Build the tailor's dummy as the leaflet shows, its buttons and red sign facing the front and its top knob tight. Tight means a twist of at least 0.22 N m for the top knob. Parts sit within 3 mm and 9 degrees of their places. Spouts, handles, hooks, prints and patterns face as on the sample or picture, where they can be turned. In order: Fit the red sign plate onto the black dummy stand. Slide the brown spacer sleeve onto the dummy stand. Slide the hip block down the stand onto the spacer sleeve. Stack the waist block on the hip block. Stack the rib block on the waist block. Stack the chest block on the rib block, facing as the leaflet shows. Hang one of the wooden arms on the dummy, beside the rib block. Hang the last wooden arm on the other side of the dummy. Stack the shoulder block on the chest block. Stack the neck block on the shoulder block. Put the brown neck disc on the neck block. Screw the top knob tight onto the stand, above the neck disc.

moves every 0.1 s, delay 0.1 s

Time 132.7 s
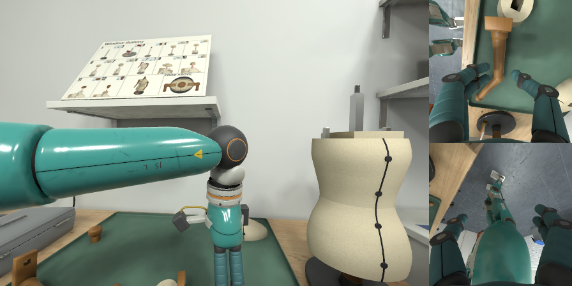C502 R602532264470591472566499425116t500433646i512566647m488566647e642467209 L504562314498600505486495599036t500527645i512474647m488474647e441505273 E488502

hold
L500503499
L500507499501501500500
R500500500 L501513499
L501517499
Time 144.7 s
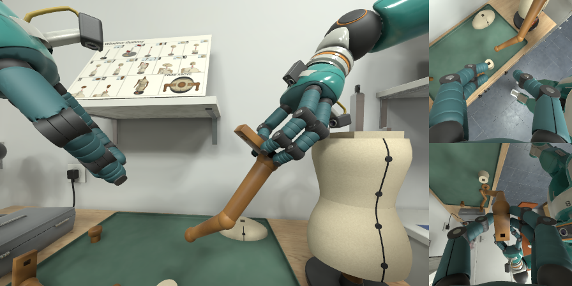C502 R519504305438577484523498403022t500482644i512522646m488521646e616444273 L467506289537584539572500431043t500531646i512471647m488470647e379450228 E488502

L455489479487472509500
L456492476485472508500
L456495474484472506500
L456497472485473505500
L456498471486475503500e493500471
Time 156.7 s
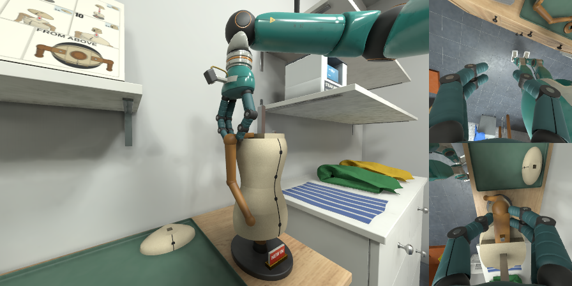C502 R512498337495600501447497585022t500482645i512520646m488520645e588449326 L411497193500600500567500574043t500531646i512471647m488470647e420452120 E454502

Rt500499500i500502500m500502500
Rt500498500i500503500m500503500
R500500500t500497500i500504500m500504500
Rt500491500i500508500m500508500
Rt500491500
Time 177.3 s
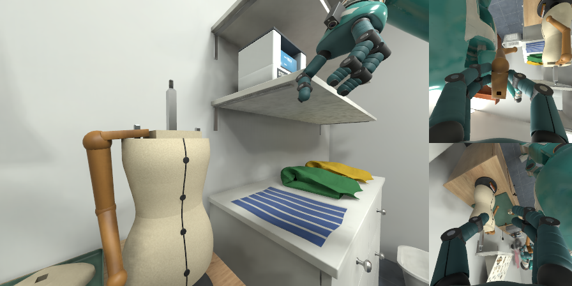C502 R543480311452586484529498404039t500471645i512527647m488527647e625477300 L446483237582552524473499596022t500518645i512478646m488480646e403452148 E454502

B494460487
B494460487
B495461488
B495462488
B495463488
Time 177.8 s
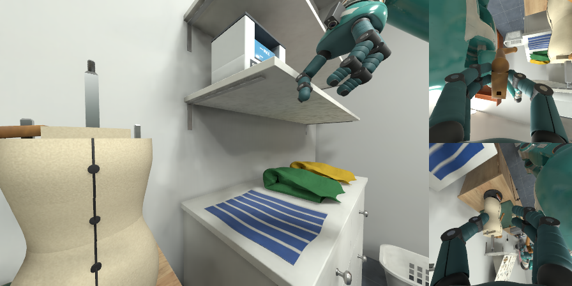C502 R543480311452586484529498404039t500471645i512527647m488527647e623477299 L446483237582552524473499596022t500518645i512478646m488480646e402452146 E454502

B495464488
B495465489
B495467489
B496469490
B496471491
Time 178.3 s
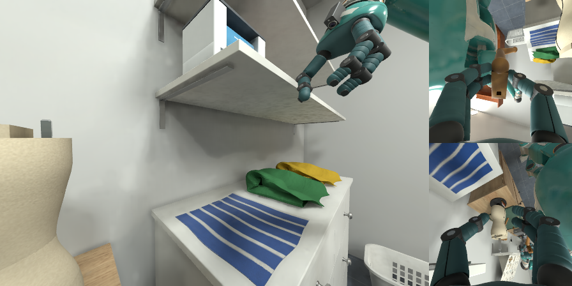C502 R543480311452586483529498404039t500471645i512527647m488527647e625477300 L446483237582552524473499596022t500518645i512478646m488480646e403452147 E454502

B497474492
B497476492
B497479493
B497481494
L500500499 B498484495
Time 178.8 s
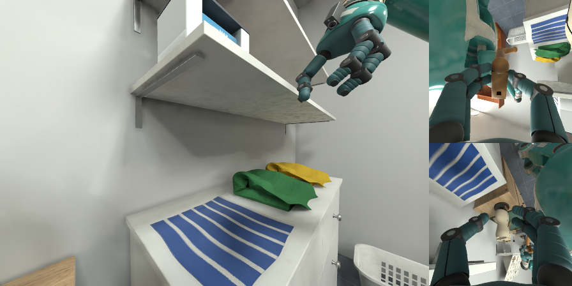C502 R543480311452586483529498404039t500471645i512527647m488527647e624477299 L446483237582552524473499596022t500518645i512478646m488480646e402452146 E454502

B498487496
B499491497
B499494498
B500496498
hold
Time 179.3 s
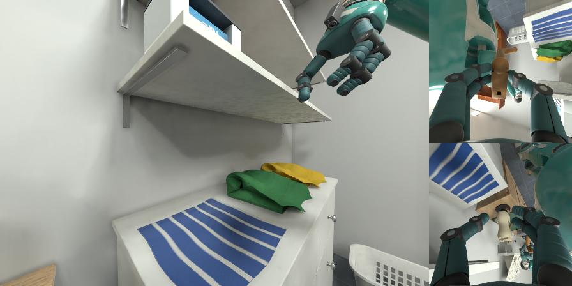C502 R543480311452586483529498404039t500471645i512527647m488527647e625477300 L446483237582552524473499596022t500518645i512478646m488480646e403452147 E454502

hold
hold
hold
hold
hold
L502500501500503501500
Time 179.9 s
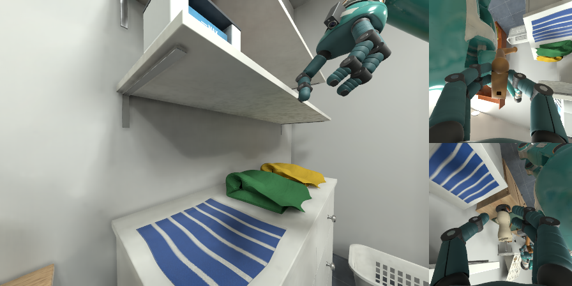C502 R543480311452586483529498404039t500471645i512527647m488527647e625477300 L446483237582552524473499596022t500518645i512478646m488480646e403452147 E454502

L505499502499507503500
L509499504499513505500
L512500507499520508500
L516501509499526510500
L519501510500529511500
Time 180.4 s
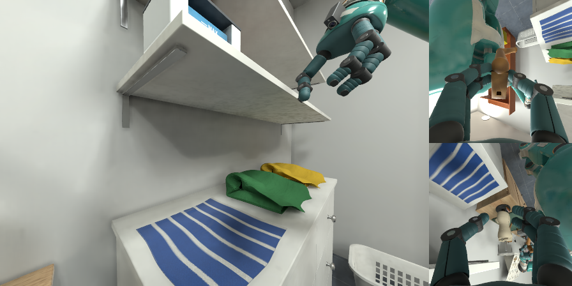C502 R543480311452586484529498404039t500471645i512527647m488527647e625477300 L450483238581558508491499600022t500518645i512478646m488480646e401450158 E454502

L519501511502530512500e505486558
L517501513503530512500
L515500516504531512500
L512500519505531511500
L509500521507530510500t500471486m500527487
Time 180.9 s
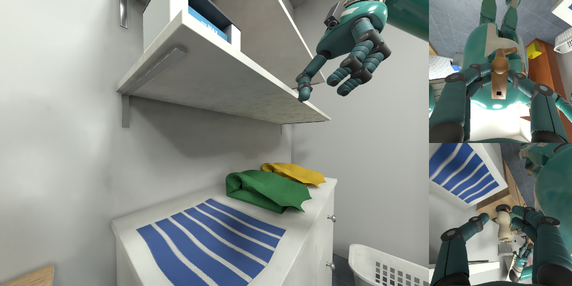C502 R543480311452586484529498404039t500471645i512527647m488527647e625477300 L459484244556576467551500586022t500518645i512478646m488480646e405444195 E454502

L508500521508530509500
L509500520509531509500
L509500520510531508500e525489533
L508500521510530506500e527480523
L505499521511530505500e528476515
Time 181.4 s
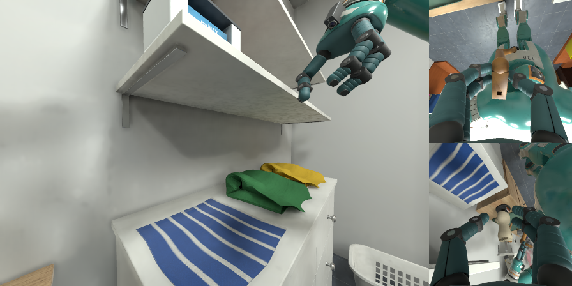C502 R543480311452586484529498404039t500471645i512527647m488527647e625477300 L462484254523588458587501549022t500519645i512479646m488480646e415441212 E454502

L501498523512530504500e525477509
L496497526512531502500e520483506
L488498529512531500500e510494506
L483495531513531499500e506493500
L477498530513531498500e499499498
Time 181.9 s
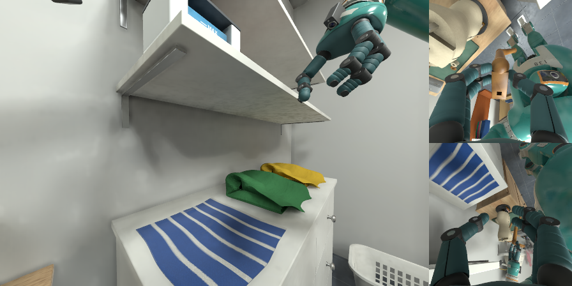C502 R543480311452586484529498404039t500471645i512527647m488527647e625477300 L460483268497596472600502495022t500519645i512479646m488480646e427431218 E454502

L473500527512531497500e490507495
L468504523511530496500e482514492
L465509519510528495500e477518491
L470510514508522496500e480516490
L477511509506516497500
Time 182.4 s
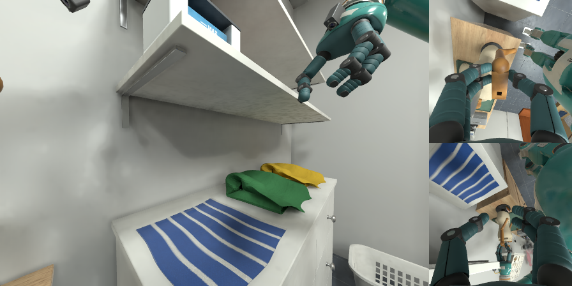C502 R543480311452586483529498404039t500471645i512527647m488527647e625477300 L445485282494600496583503444022t500519645i512479646m488480646e421436215 E454502

L487507504503510498500
L495506502501505499500
L499503501
hold
hold
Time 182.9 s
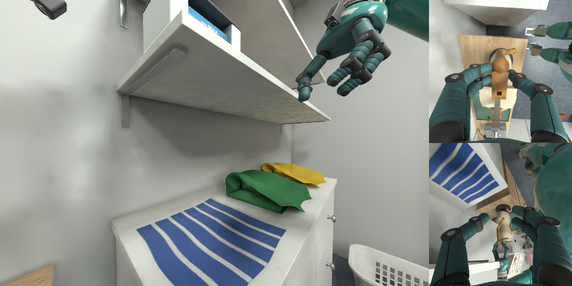C502 R543480311452586484529498404039t500471645i512527647m488527647e625477300 L439489285497600502572504430022t500519645i512479646m488480646e416440213 E454502

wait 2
E502500
E517500
E545500
E580500
E611500
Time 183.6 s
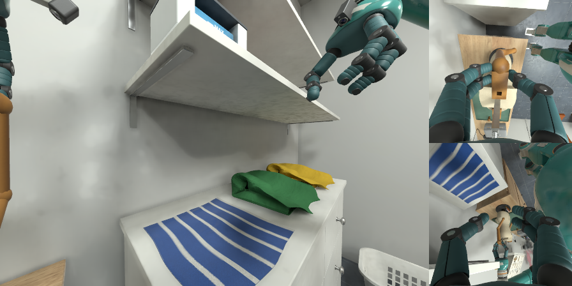C502 R548480308451586487523498403039t500471645i512527647m488527647e629477292 L442489289498600503567504426022t500519645i512479646m488480646e415440218 E458502

E631500
E638500
E630500
E609500
E575500
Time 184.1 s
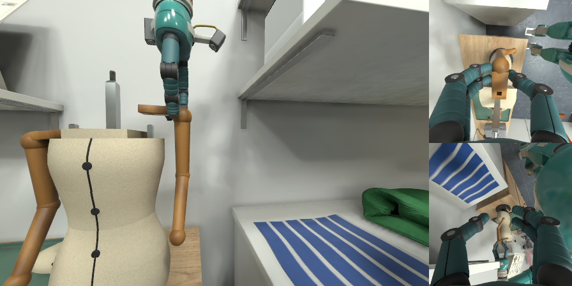C502 R586480263453586519459498409039t500471645i512527647m488527647e641477201 L490489312500600503509504400022t500519645i512479646m488480646e426440273 E495502

hold
hold
hold
hold
hold
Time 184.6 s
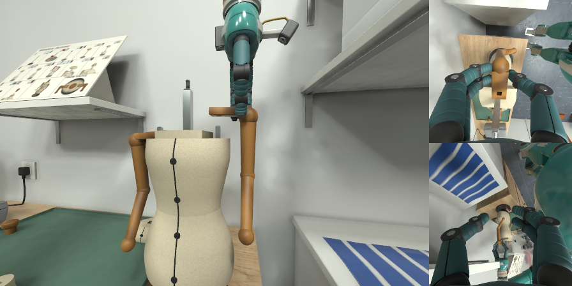C502 R591480240459586531437498423039t500471645i512527647m488527647e629477166 L512489312500600503483504402022t500519645i512479646m488480646e440440291 E510502

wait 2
L500501500
L500502501499500499500
L499504502
L499504502498501498500
L499504502
L499505502499500498500
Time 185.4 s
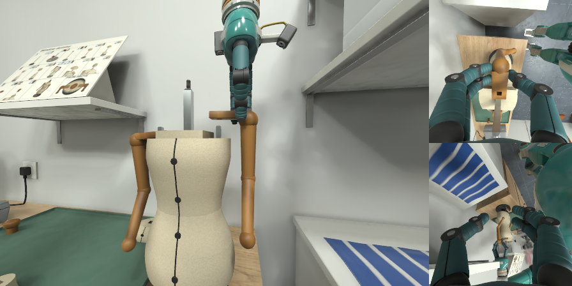C502 R591480240459586531437498423039t500471645i512527647m488527647e628477166 L512490313502600502482502402022t500519645i512479646m488480646e439442291 E510502

L499505501499500499500
L499505501
L500505500
L500506500
L500506500
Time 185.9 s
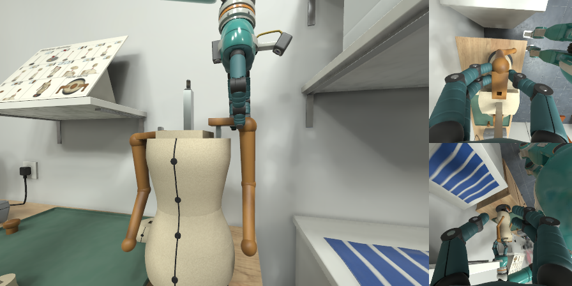C502 R591480240459586531437498423039t500471645i512527647m488527647e628477166 L511493313504600500482501402022t500519645i512479646m488480646e437444292 E510502

L500505500
L500505500
L500506500
L500506500
L500505500
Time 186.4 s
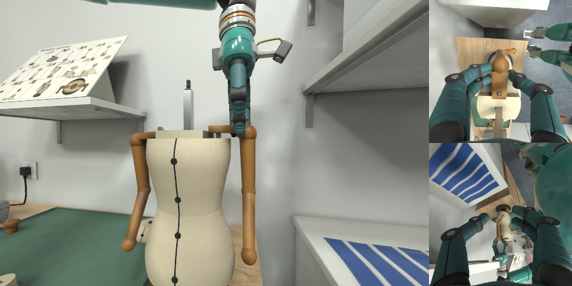C502 R591480240459586531437498423039t500471645i512527647m488527647e629477166 L511496313504600500482501402022t500519645i512479646m488480646e437445293 E510502

L500505500
L500504500
L500503500
hold
hold
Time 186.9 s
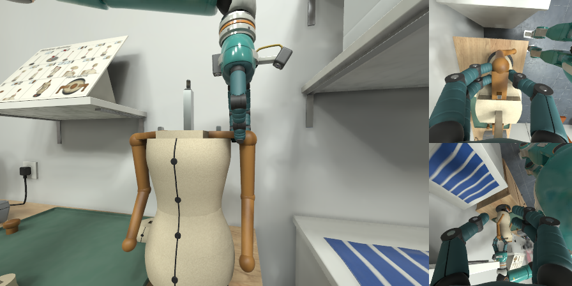C502 R591480240459586531437498423039t500471645i512527647m488527647e628477166 L511498313504600500482501402022t500519645i512479646m488481646e437446293 E510502

Lt500477490i500520493m500520492
L500500500t500492497i500507498m500507498
Lt500501500i500499500m500499500
Lt500502500i500498500m500498500
Lt500503500i500497500m500497500
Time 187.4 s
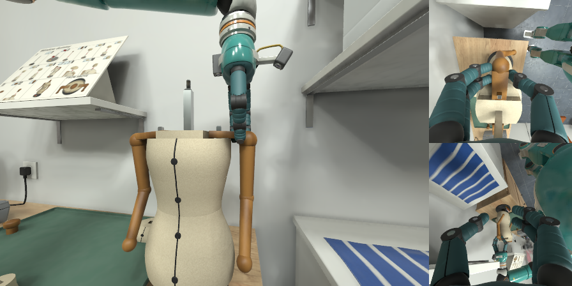C502 R591480240459586531437498423039t500471645i512527647m488527647e628477166 L511498313503600500482501402024t500520646i512478646m488480646e437446293 E510502

Lt500503500i500496500m500496500
Lt500509500i500493500m500493500
Lt500507500i500496500m500495500
hold
hold
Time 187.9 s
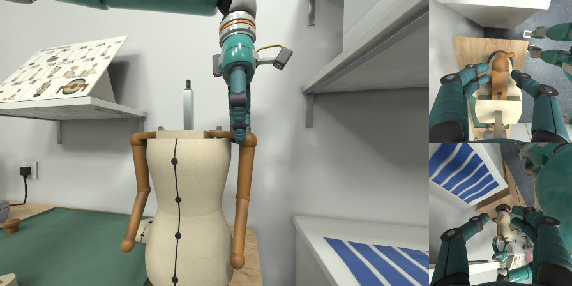C502 R591480240459586531437498423039t500471645i512527647m488527647e628477166 L511498313504600500482501402039t500528646i512471646m488473646e437446293 E510502

L500497500t500507500i500493500m500492500
L500493501t500515500i500485500m500484500
L499485502500498500500t500522500i500477500m500477500
L498480505500495500500t500526500i500474500m500474500
L495478512500488500500t500520500i500479500m500479500
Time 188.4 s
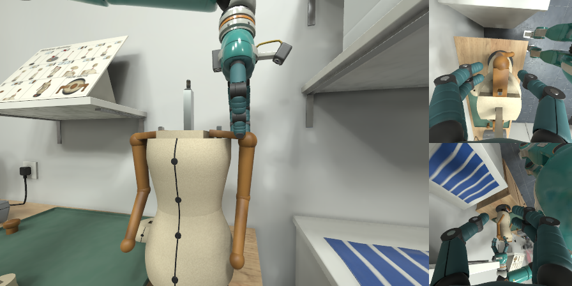C502 R591480240459586531437498423039t500471645i512527647m488527647e628477166 L511495314504600500483501401067t500543646i512459647m488459647e437445293 E510502

L492480519500481500500
L489484527500474500500m500495500
L487490533500469500500e504494497
L485498535500467501500e504497498
L484505533500467501500
